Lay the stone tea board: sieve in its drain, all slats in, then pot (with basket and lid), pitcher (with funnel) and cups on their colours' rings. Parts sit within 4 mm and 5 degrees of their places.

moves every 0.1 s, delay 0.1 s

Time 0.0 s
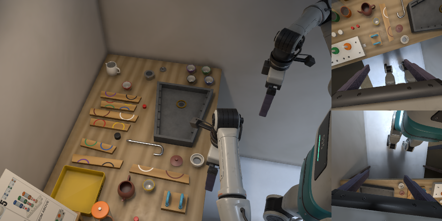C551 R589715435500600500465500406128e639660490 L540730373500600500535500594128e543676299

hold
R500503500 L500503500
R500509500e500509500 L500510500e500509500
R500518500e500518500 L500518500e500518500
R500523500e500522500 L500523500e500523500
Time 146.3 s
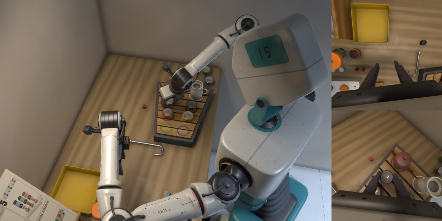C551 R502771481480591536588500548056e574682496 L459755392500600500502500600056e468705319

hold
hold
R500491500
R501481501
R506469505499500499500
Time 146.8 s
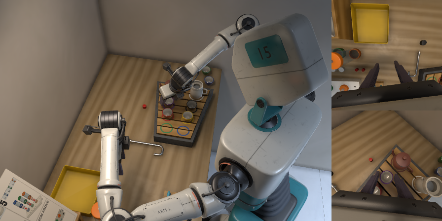C551 R502768482480591536588500548056e575682496 L459755392500600500502500600056e468705319

R513463510497500498503
R524468520495501497500
R533478529494501496500
R538487533493501496500e544500521
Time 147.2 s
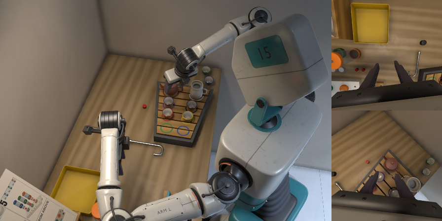C551 R510754488483594531588500547059e585677499 L459755392500600500502500600056e468705319

R539493535493502496500e545503519
R540497535492502495500
R540501535492501495500
R540505534492501495500
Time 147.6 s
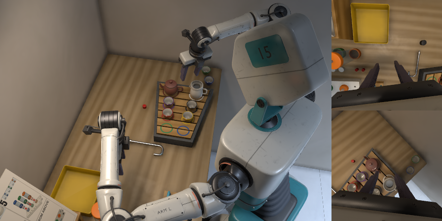C551 R528751503490598519589501545059e605679508 L459755392500600500502500600056e468705319

R540509533492502495500
R537516532493502496500
R534525530493501496500
R527535524494501496500e518516504
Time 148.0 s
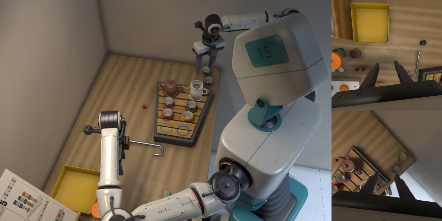C551 R545757518496600507590501544059e621687513 L459755392500600500502500600056e468705319

R520540517495501497500
R511535509497501498500
R505527504
R501515501500500499500
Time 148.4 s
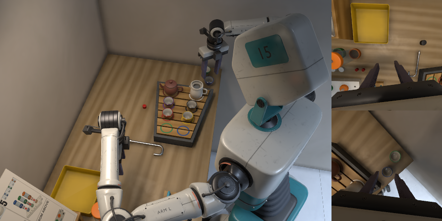C551 R552772524500600500591500543059e627694515 L459755392500600500502500600056e468705319

R500505500
hold
R500500500
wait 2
R500509500
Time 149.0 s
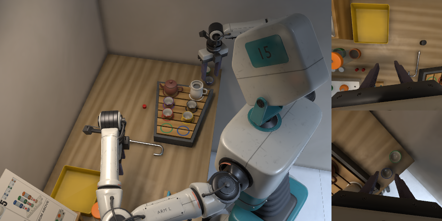C551 R553775524500600500590500543059e626696515 L459755392500600500502500600056e468705319

R499518501
R499518501
R500513500
R500508500
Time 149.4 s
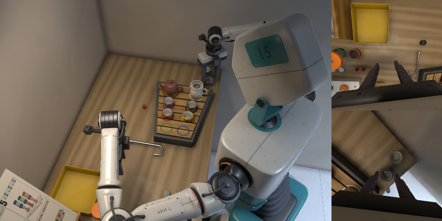C551 R552781524500600500590500543059e625698515 L459755392500600500502500600056e468705319

hold
hold
R500500500500500501482
hold
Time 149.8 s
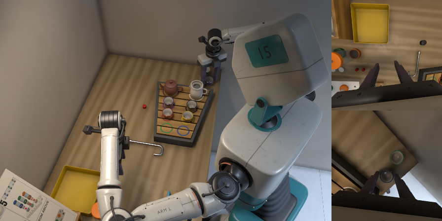C551 R552783524500600500590500543059e625698516 L459755392500600500502500600056e468705319

hold
hold
hold
hold
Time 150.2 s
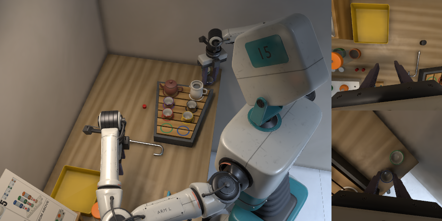C551 R552783524500600500590500543044e626699516 L459755392500600500502500600056e468705319

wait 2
R500491500
R500481499
R499469497
R497461493e499483496
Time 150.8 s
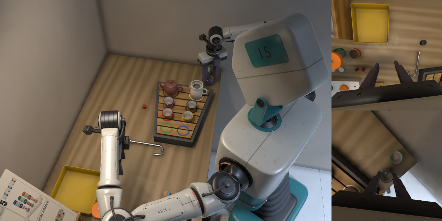C551 R552779524499600500590501543044e626697515 L459755392500600500502500600056e468705319

R495456487
R492455481500499499500
R489459473
R486466467
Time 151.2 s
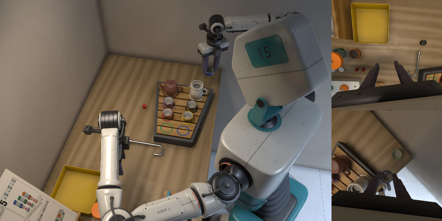C551 R550760519499600501590500543044e625690513 L459755392500600500502500600056e468705319

R484474461499499500500
R483480457
R481486455500499500500e476482492
R480491454500498500500e474482490
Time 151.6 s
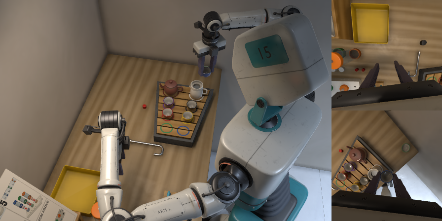C551 R543747502500600500590500544044e618683511 L459755392500600500502500600056e468705319

R481495454e472486490
R481498454499499500500e471489489
R480502453e469490488
R480504453499499500500e467491486
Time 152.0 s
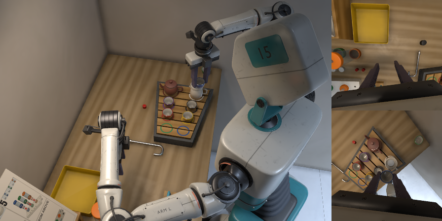C551 R534745482500600501589499546044e605676506 L459755392500600500502500600056e468705319

R481507453e467493484
R481510455499499501500e467495482
R481515457
R483521459500499501500
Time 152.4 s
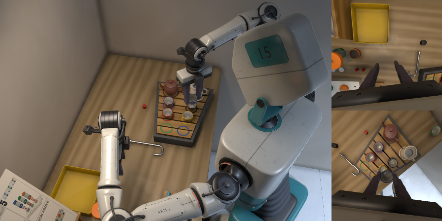C551 R526748461501600500588499547044e590672499 L459755392500600500502500600056e468705319

R486530466
R489535474499499500500
R493531485
R497523494
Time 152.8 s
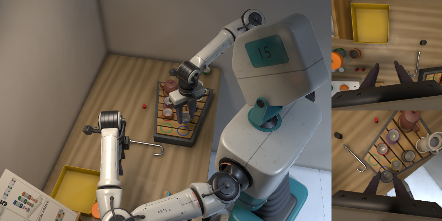C551 R519760446501600500588499548044e575675492 L459755392500600500502500600056e468705319

R500513499
R500505500
R500501500
hold
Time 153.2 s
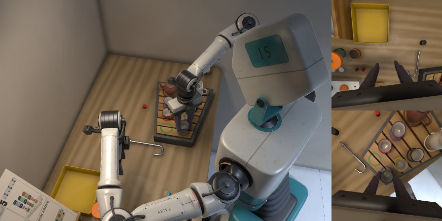C551 R518767444500600499587500548044e573678492 L459755392500600500502500600056e468705319

hold
hold
R500503501
R499507501
R499509501
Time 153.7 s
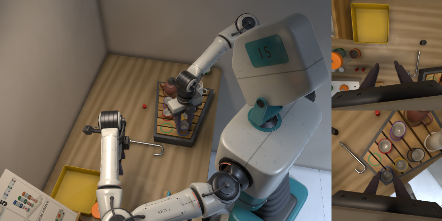C551 R518769444500600500587500548044e572679492 L459755392500600500502500600056e468705319

R499507500
R500504500
R500502500501500500511
hold
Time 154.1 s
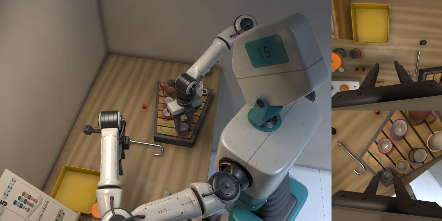C551 R518771444500600500587500548044e572680492 L459755392500600500502500600056e468705319

R500500500
hold
hold
hold
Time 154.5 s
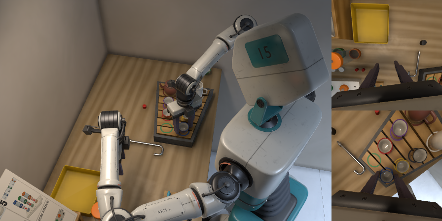C551 R518771444500600500587499548055e571679491 L459755392500600500502500600056e468705319

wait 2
R500492500
R501482502
R503471509501500501500
R506465519502500502503
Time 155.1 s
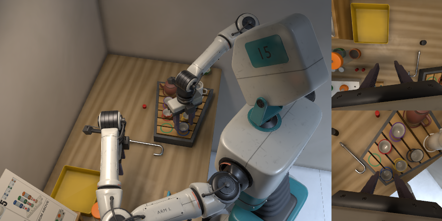C551 R518766445500600501587500548055e573678491 L459755392500600500502500600056e468705319

R510470531503501502500
R513478542503501501500
R515485548504501502500
R515489550505501502500e536497516
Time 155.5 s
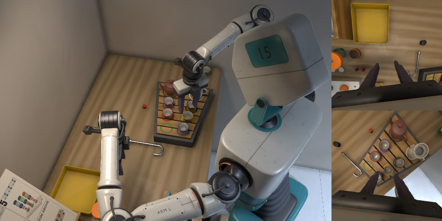C551 R523753461497600505588500547055e585673497 L459755392500600500502500600056e468705319

R515493551506501502500e535499514
R515495551506501502500e534503514
R516497551506501503500e534506513 L500500500
R516498551506501503500e534507511
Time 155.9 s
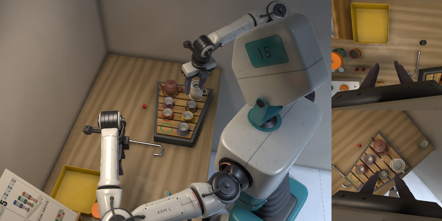C551 R530750483493599513589500546058e601673504 L459755392500600500502500600056e468705319

R516500551506501503500
R515501551507501502500
R515503551507501502500
R516505551506502503500
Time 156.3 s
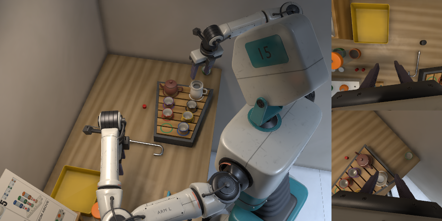C551 R537750506489597522589500545058e616678509 L459755392500600500502500600056e468705319

R516508550506502503500e527513505
R515511550506501503500e524512503
R514516547505501502500
R514523544505501502500
